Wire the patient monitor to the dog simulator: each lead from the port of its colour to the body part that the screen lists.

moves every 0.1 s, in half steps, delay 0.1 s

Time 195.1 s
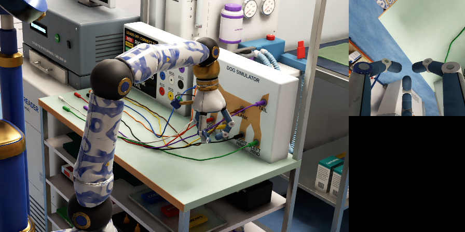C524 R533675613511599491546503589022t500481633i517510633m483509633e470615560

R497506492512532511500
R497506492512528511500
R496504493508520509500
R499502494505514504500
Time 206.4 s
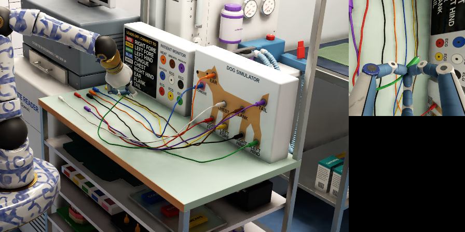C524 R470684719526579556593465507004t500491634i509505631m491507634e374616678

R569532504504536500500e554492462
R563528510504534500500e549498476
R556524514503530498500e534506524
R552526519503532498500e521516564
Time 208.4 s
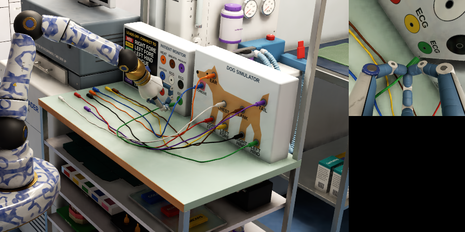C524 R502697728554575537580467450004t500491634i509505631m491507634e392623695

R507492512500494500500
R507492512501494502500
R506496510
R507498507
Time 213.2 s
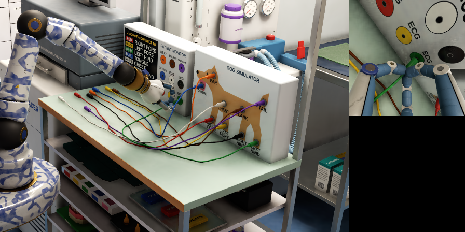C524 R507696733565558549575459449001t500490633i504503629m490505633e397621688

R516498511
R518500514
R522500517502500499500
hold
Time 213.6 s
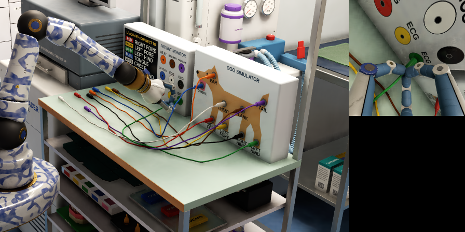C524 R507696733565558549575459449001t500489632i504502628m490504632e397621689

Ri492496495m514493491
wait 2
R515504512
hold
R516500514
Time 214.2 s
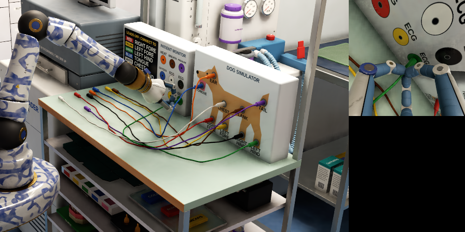C524 R508696733565557550575459449002t500489632i504502628m490504632e398621689

R517498515
R521498518
R521502518
Rt500511495i493496496m513494491
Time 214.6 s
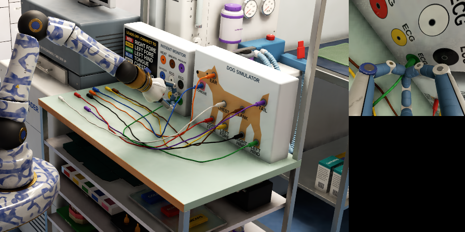C524 R508695734565557549575459449002t500489632i504502628m490504632e398621689

R519504519t500508497i497498499m510496495
Rt500505499i500500502m506498498
hold
R518504517
R515504512m507498498
R510502508
R502502503
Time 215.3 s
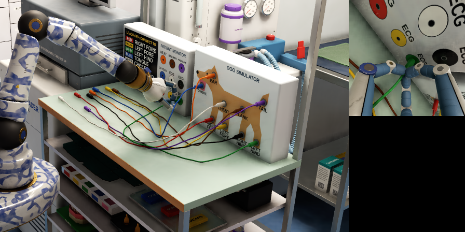C524 R508695734565557550575459449003t500489631i504502629m489505632e398621689

R497502499
R497502499
Ri500499500m505497497
R500500500t500503498
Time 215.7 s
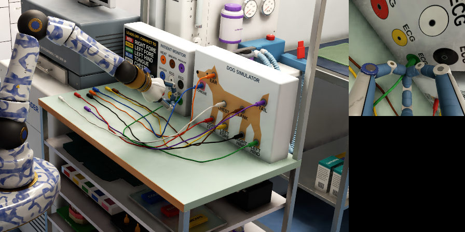C524 R508695733565557550575459449002t500490633i505503630m490506633e397620688

Ri501499500
Rm504497497
Rt500500499i503501501m501499498
Rt500495499i508504501m497501499
R500500500t500491500i511506502m493503500
Rt500491500m493503500
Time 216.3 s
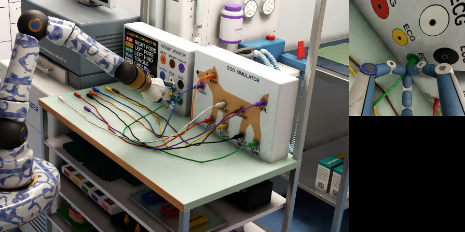C524 R508695733565557550575459449007t500488632i509505631m490507632e397620687

hold
Rt500498500
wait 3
R499498498
R492496495
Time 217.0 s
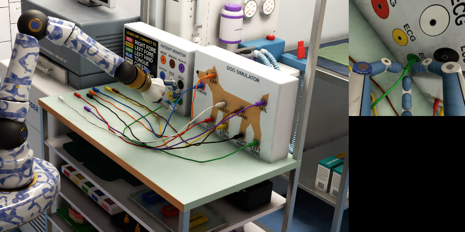C524 R508695733565557550575459449022t500481633i516509633m483509632e397620687

R486492492
R476488489500498500500
R468484490498496501500
R453482496497488502500
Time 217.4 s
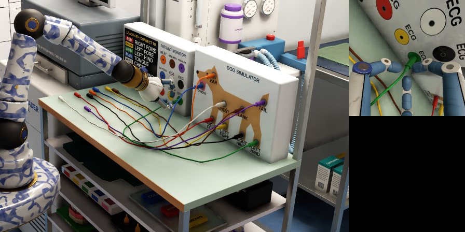C524 R504693732565557550575459449022t500481633i516509633m483509632e395618683

R444482504495480503500
R438482518493474504500
R434484530489468505500
R433486537489466505500
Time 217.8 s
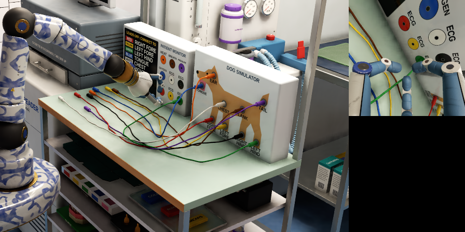C524 R492689733557560556582458461022t500481633i516509633m483509632e390615669

R435488543490466506500
R438494548490466506500
R440498552489466505500
R443500557489466505500
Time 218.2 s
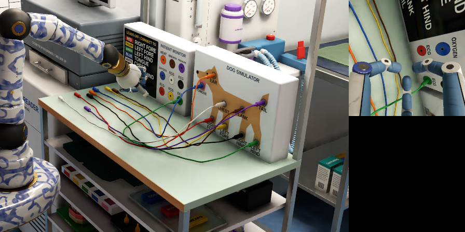C524 R477687742540567563590459487022t500481633i516509633m483509632e389614663

R446502560492468505500
R450506560492468505500
R453508560489466505500
R457514563489466505500
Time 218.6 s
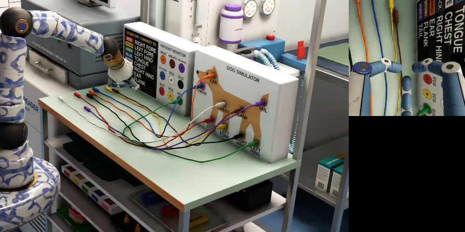C524 R464688755521573565591462513022t500481633i516509633m483509632e388615671

R460520565492466505500e503522576
R469526560492466505500
R479528553492468505500
R490528541493472504500
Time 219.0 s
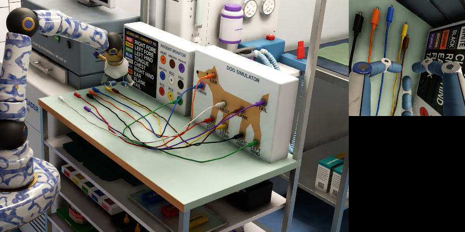C524 R455693769502579561586467540022t500481633i516509633m483509632e390619687

R497528533495478503500
R499524522497486502500
R503518512
R503508505500498500500
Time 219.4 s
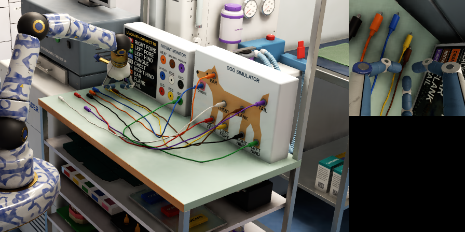C524 R453699777490582557578471555022t500481633i516509633m483509632e394625698

hold
hold
hold
hold
R497496502498500504500
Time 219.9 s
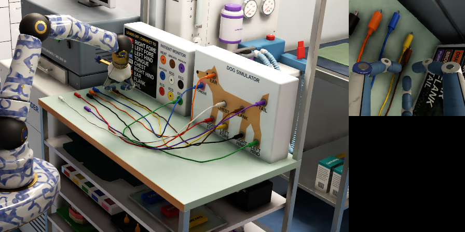C524 R454700777489582556578471556022t500481633i516509633m483509632e395626699

R490494504495500508500
R485494507493500516500
R483494511492498521500
R483504511490498525500
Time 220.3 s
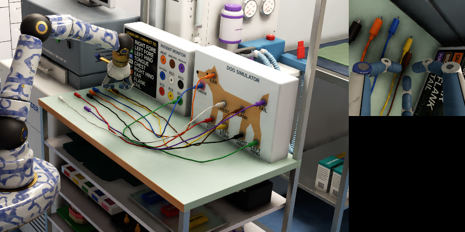C524 R451699778484583554579478557022t500481633i516509633m483509632e396627701

R486512508488498526500
R492518505488496526500
R498522504490498525500
R501518502494498518500
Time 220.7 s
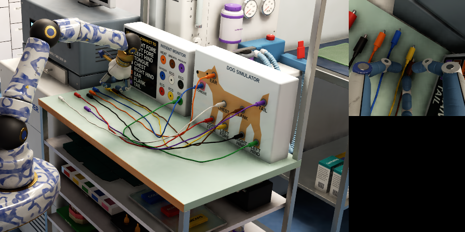C524 R448701780467583546580499560022t500481633i516509633m483509632e402633707

R503512498497498511500
R508506490499500506500
R515502483e507504503
R520500476
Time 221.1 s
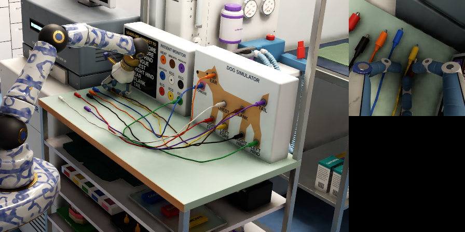C524 R449704779459581543579509560022t500481633i516509633m485509632e407637710

R522500472m499501501
R524500471m498501502
R524500473
R521500477
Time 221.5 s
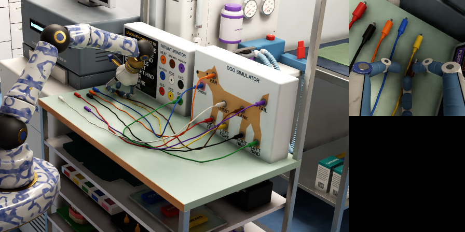C524 R453704773459580543579509560022t500481633i516509633m485509632e409637709

R519498478
R510490486m498500501
R504480495
R500484500m499500500
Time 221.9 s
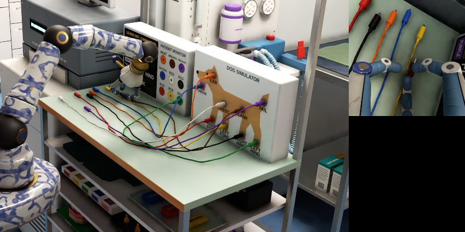C524 R457703769459580543579509560022t500481633i516509633m484510633e411637707

Rm500500499
hold
hold
hold
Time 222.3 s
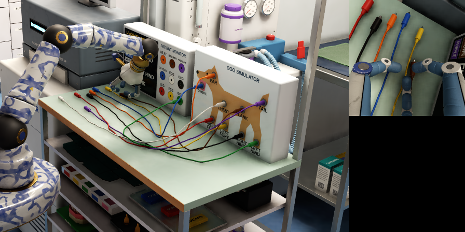C524 R457701769459581543579509560023t500481633i516509633m483510633e411636707

hold
R498496501502496499500
R498490504502492496500
R495488508504484491500
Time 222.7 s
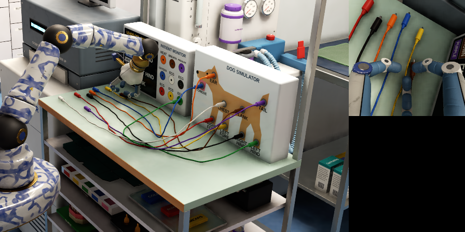C524 R457701769459580543579508561023t500481633i516509633m483510633e411636707

R491488513506478487500
R486490518509476485500
R482494523509474485500
R479498527509474485500
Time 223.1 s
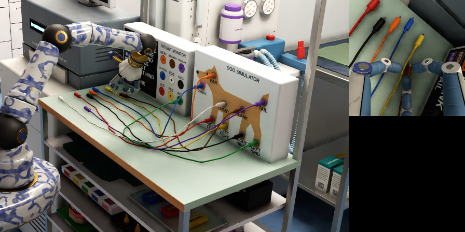C524 R455698771460582540569498572023t500481633i516509633m483510633e410636707

R480500529508474483500e485504514
R480500529508474483500
R481504526507474484500
R484504520508474486500
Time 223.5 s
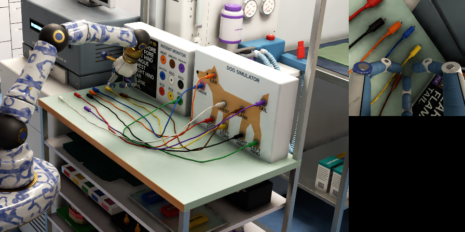C524 R451698778463585538552485584023t500481633i516509633m483510633e407636709

R487504517508476486500
R490502514507482489500
R492502510503490493500
R496500505501496497500
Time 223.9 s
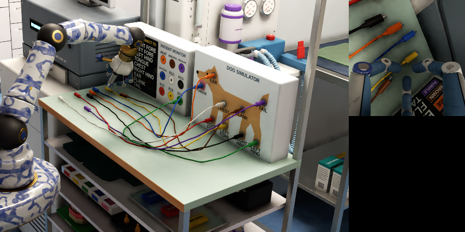C524 R448699782465586536534476591023t500481633i516509633m483510633e406637710

hold
hold
R494506506
R487514513
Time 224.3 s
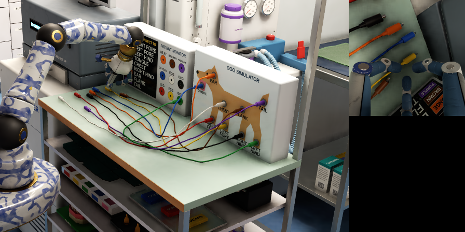C524 R447699782465587536532475591023t500481633i516509633m483510633e405637711

R485526514
R487534510
R493532504503500501500
R498524501
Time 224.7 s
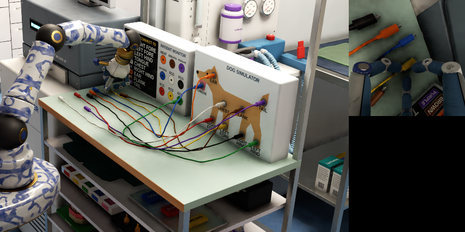C524 R444705785465587536532475591023t500481633i516509633m483510633e404638712

R500512500
Rt500502500i497499500m502499500
R500506500t500504501i496497500m504498501
R502506499
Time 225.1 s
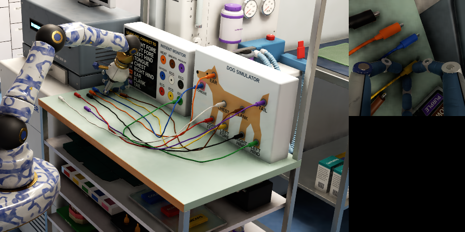C524 R444707785465586537532474591022t500481632i516510633m484510632e404638712

Rt500504500i496497500m504497500
Rt500504500i495497500m504497500
Rt500504500m504497500
Rt500503500m500500499
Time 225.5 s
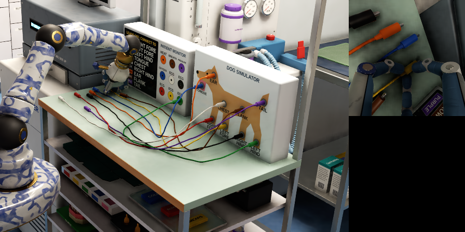C524 R444707785465586537532474591015t500486633i516509633m488507633e404638712

R501508497t500499500m500500499
R503508498i494497499
R503506498t500504497i494496496m506496496
R502504499
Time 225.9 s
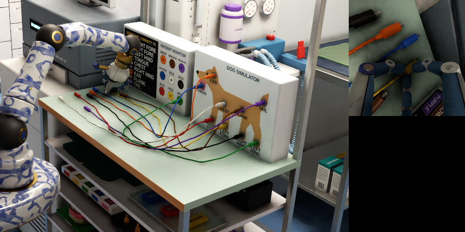C524 R444707785465586537532474591015t500487633i516510634m488507633e405638712

R502502499t500504498
R500498500t500504498m505496497
R500492500i498499500m505496497
R500486500t500504497m506496496
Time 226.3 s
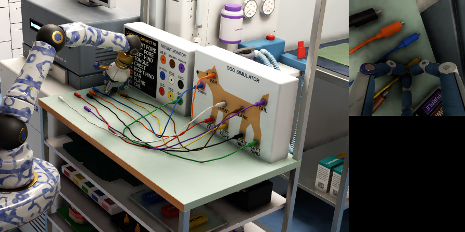C524 R445707785465586537532474591007t500489632i511506630m491506632e405638712

R500480500t500505497i496498498m507496495
R499478498i495497498m507495495
R499478498t500506496i495497497m508495494
R500480500t500507496i495497498m509494494
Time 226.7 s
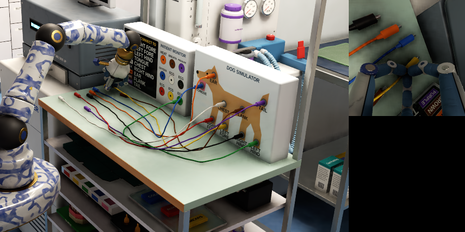C524 R445703785465586537532474591003t500490632i508505628m492506632e405637711

R501488502i496498498m509493493e496502505
Rt500508495i496498498m510492492
R500500500t500507496m509493493
Rt500506497i499499500m507494495
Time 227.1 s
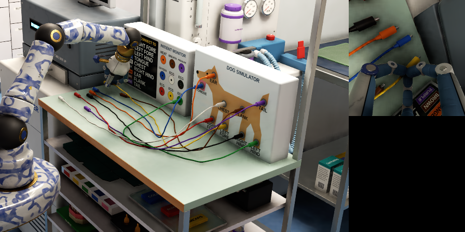C524 R445701785465586537532474591002t500491632i506504628m492507632e404637712

Rt500504498i500500501m506494496
Ri501500502m504495497
R499496498500502500500t500503499i502501502m503496498
R496488498500506500500
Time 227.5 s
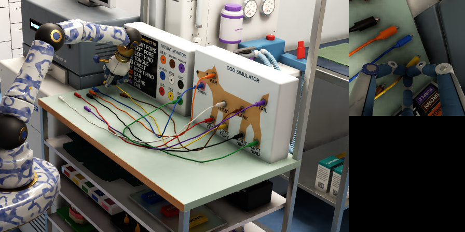C524 R445701785465586537533474591002t500491633i507504629m492507633e404637711

R494480494502514499500
R494472490504524500500
R492466484504532500500i501501502m503496498
R491458478503534498500t500502499i502501502
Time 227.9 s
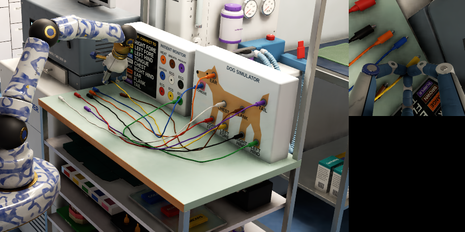C524 R444696783471585543545473585003t500492633i508505630m492507634e400632708

R494454468503534498500m502496498
R500454458504534500500
R509456450504534500500
R516462443503534501500
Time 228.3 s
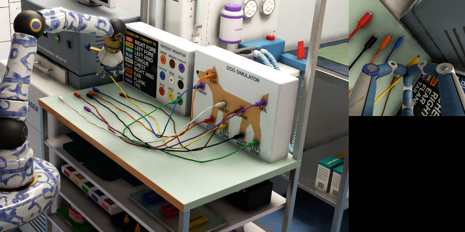C524 R443686776484584552566470569004t500491634i509505631m492507634e392623695

R523470439503534501500
R529478437504534500500m502497498
R535486438503534498500
R538492441502534499500
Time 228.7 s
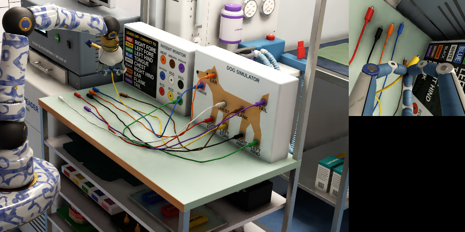C524 R450680762499582557582468548004t500491634i509505631m492507634e388616678

R541498441503536501500
R541504441504536500500
R543508445503534498500
R545512448502534499500
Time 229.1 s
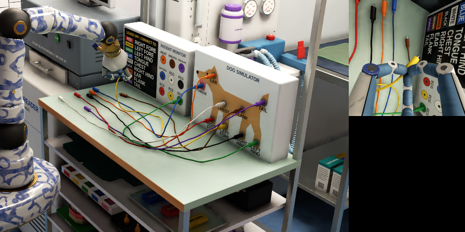C524 R459680749514580558591467523004t500491634i509505631m492507634e388614664

R549516453503534501500
R551520457504536500500
R554526462503536498500
R556530469503534498500
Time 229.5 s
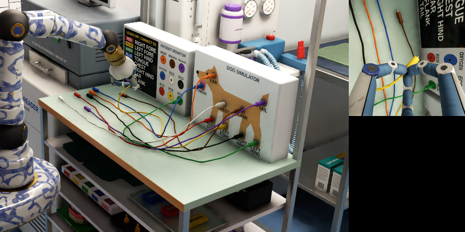C524 R471684739530578555594467497004t500491634i509505631m492507634e388614659

R557534481503534498500
R559536492503536498500
R554532504503536498500e503512573
R548526512503536498500e500514575
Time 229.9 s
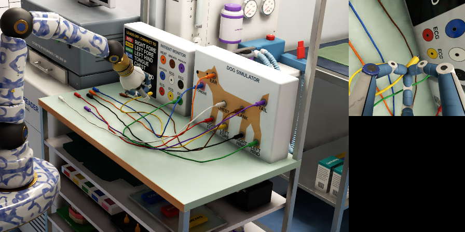C524 R484692735543577547590467471004t500491634i509505631m492507634e389614668

R538518519503532498500e499516569
R532514520503528498500
R525508517503520498500
R517506513502510499500
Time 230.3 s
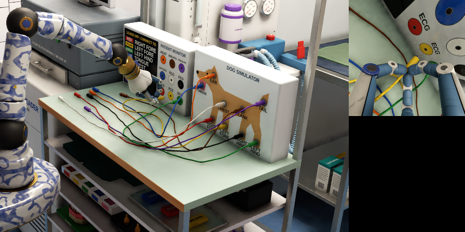C524 R492696739554576538581467451004t500491634i509505631m492507634e390618684

R510504508
R505502504
hold
hold
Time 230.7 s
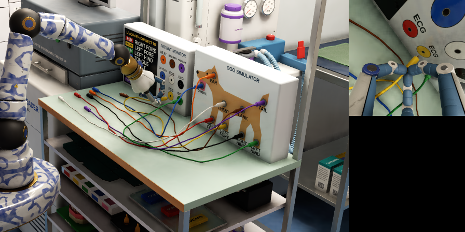C524 R494697740555575537579467448004t500491634i509505631m492507634e390620688

hold
R501496502
R502492503500498500500
R506492506
R509492506500498500500
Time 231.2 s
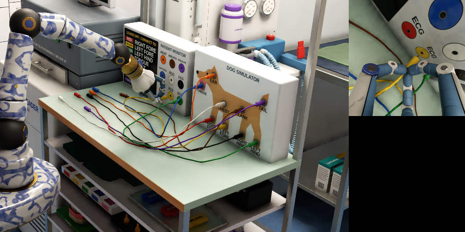C524 R495696741554575537580467449004t500491634i509505631m492507634e391620688

R507496507
R506500506
R505500504
R507498503
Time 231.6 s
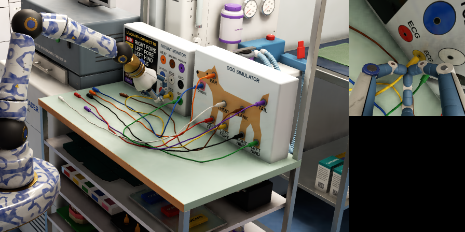C524 R496695742554575537580467450004t500491634i509505631m492507634e392621690

R507498503
R507500503
R505502504
R504504507
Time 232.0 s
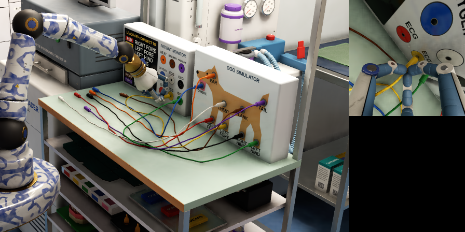C524 R497695742554575537580468450005t500491634i509505632m491506634e392621690

R504500507
R506496506
hold
R508502502
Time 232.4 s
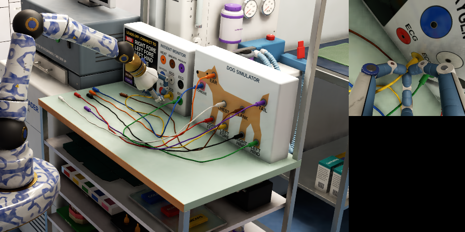C524 R497695743554575537580468450005t500490634i510506632m490505634e392621691

hold
hold
hold
hold
Re514496484
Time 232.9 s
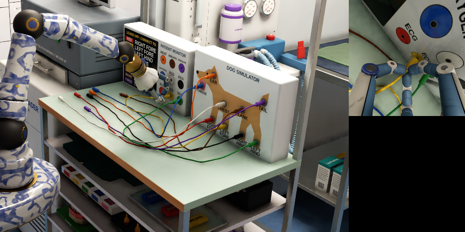C524 R497695743554575538580468450005t500490634i510506632m491506634e393621691

Re523492469
R506500501500500500500e523492469
R505502504e521494473
Re520496476
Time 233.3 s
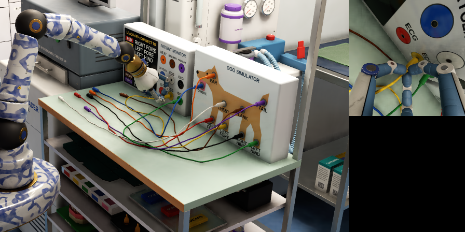C524 R498695743554576537580467450006t500490634i510506632m490506634e396620686

Re518496477
Re519498478
R502500503t500502498m503498498
R499498503t500500498m501499498
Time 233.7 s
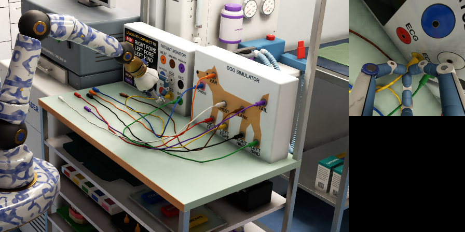C524 R498695743554575537580467450006t500490634i510506632m490506634e400619680

R497500502502498499500t500498499i501501501m499500499
R497502499504498495500t500497499
R499504498508498490500m499501499
R499506498512496485500
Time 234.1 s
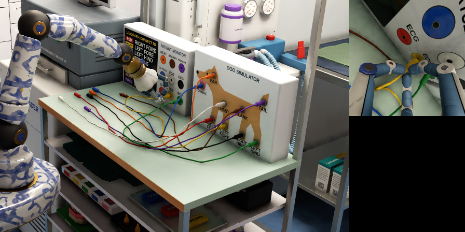C524 R497695743556573539579466450008t500488633i510506633m490506633e399618679

R499506498513494483500
R499506498513494483500
R499504498511496484500
R499502498508498490500i500499500
